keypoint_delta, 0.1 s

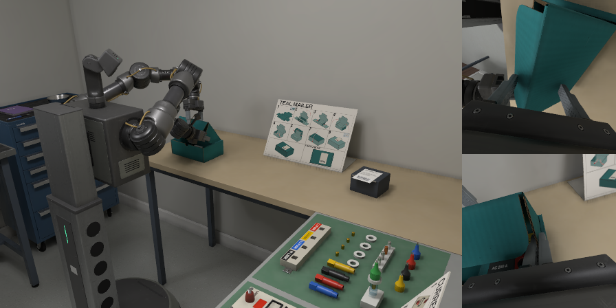R -141 641 1855, 55 48 68, 77 1 -63, 2. L -204 588 1943, 5 91 -41, 61 30 74, 78. Base. Camera 1607, -1 37 93, 100 3 0

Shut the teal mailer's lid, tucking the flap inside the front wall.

R499499500503500498496500504 L504506505494499495500499502 B500500500
